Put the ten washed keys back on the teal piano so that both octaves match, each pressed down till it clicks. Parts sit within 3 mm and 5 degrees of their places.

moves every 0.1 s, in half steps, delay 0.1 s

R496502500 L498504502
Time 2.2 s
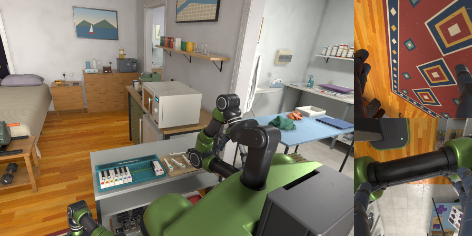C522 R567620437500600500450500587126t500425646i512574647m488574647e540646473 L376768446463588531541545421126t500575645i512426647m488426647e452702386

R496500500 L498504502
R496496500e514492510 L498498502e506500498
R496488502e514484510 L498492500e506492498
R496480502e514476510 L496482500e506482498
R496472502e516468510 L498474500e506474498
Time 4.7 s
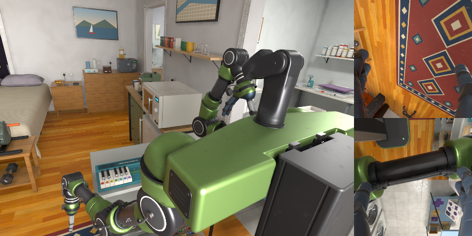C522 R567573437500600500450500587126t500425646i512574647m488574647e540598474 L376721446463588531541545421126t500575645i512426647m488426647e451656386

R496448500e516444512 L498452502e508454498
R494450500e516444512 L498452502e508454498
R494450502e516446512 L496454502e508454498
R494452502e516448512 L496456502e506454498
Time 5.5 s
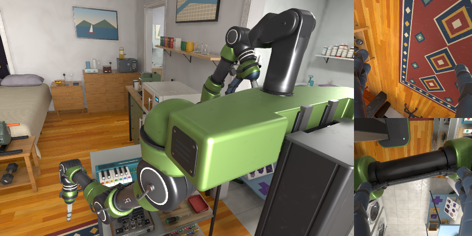C522 R567555437500600500450500587126t500425646i512574647m488574647e540580473 L376703446463588531541545421126t500575645i512426647m488426647e451637386

R496448502e518444512 L498450502e508454498
R496448502e518444512 L496450502e508454498
R496450502e518446512 L496452502e508454498
R494448502e516444512 L496452502e508454498
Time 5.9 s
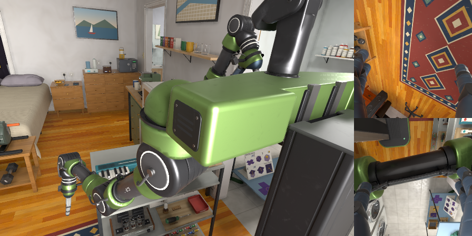C522 R567545437500600500450500587126t500425646i512574647m488574647e540570473 L376694446463588531541545421126t500575645i512426647m488426647e451628386

R494448500e516444512 L496452502e508454498
R494448500e516444512 L496452502e508454498
R496450500e518446514 L496452502e508454498
R496448502e518444514 L496452502e508454498
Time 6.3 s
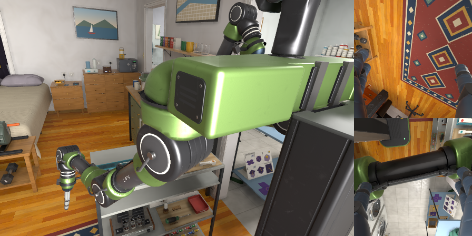C522 R567536437500600500450500587126t500425646i512574647m488574647e540561473 L376685446463588531541545421126t500575645i512426647m488426647e451619386

R496450502e518446514 L496454502e508454498
R494450502e518446514 L496454502e508456498
R494454502e518450512 L496456502e510458498
R494458502e518454512 L496460502e510458498
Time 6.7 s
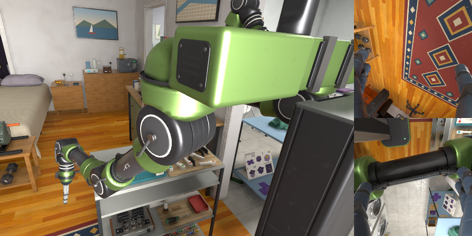C522 R567527437500600500450500587126t500425646i512574647m488574647e540552473 L376676446463588531541545421126t500575645i512426647m488426647e451610386

R496464500e520460512 L496468500e508458498
R496472500e520468512 L496476502e508468498
R496482500 L498484502e510482498
R494490502 L496492502
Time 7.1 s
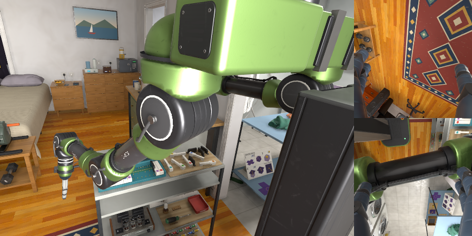C522 R567521437500600500450500587126t500425646i512574647m488574647e540547473 L376669446463588531541545421126t500575645i512426647m488426647e451602386

hold
hold
L496504502
hold
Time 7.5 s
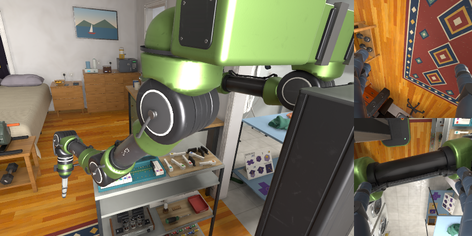C522 R567520437500600500450500587126t500425646i512574647m488574647e540546473 L376668446463588531541545421126t500575645i512426647m488426647e451602386

hold
R496500500 L496502502
R496490502e518484514 L496492502e508494498
R496472502e518468514 L496476502e508478498
R494456502e518450514 L496458502e508462498
R496448500e518444514 L496452502e510456498
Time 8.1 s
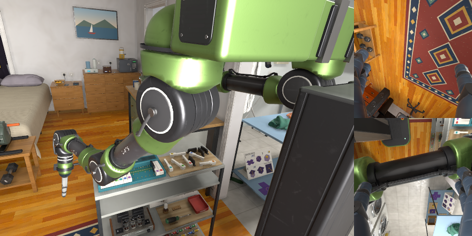C522 R567517437500600500450500587126t500425646i512574647m488574647e540542473 L376665446463588531541545421126t500575645i512426647m488426647e451598386

R496452500e518448514 L496456502e510456498
R496466500 L496470502e508470498
R494484502
hold
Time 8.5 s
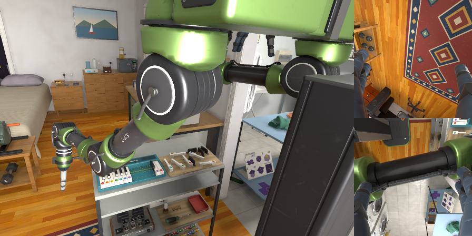C522 R567509437500600500450500587126t500425646i512574647m488574647e540535473 L376658446463588531541545421126t500575645i512426647m488426647e451591386

hold
hold
hold
hold
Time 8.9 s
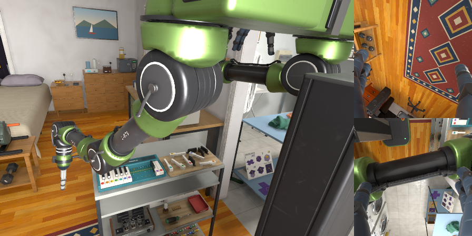C522 R567509437500600500450500587126t500425646i512574647m488574647e540535473 L376657446463588531541545421126t500575645i512426647m488426647e451591386

L498502506502496502500
L498498514506488504500
L500496528514478506500
L502492538522466508500
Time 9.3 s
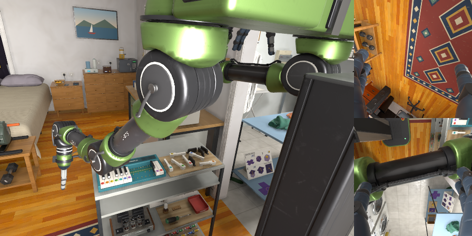C522 R567509437500600500450500587126t500425646i512574647m488574647e540535473 L376657447460586531544548424126t500575645i512426647m488426647e452591386

L510492548528452508500
L518490552534442508500
L530494550536436504500
L536496546536434500500
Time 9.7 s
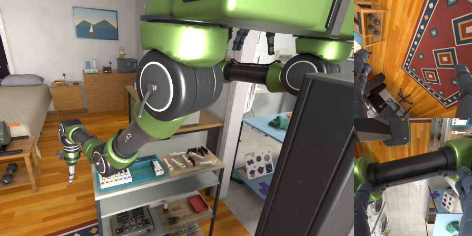C522 R567509437500600500450500587126t500425646i512574647m488574647e540535473 L379654456445578531562563453126t500575645i512426647m488426647e457595386

L546500540536434494500
L552504536534432488500
L560508531532432482500
L568512529532432478500
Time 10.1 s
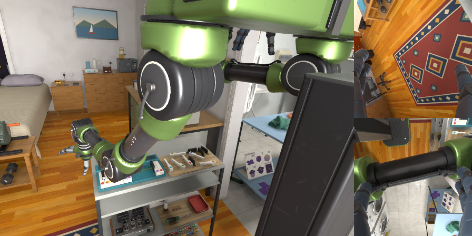C522 R567509437500600500450500587126t500425646i512574647m488574647e540535473 L387654461438575524575565489126t500575645i512426647m488426647e463598385

L578516525530434474500
L584520523528434470500
L592522519524434464500
L602524519522434460500
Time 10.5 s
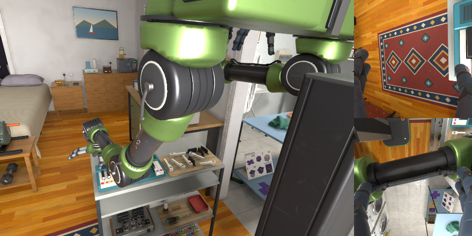C522 R567509437500600500450500587126t500425646i512574647m488574647e539535473 L401656465443581513580551532126t500575645i512426647m488426647e469602383

L610526517520436456500
L618528517518438452500
L624528513514438446500
L628528513511440444500
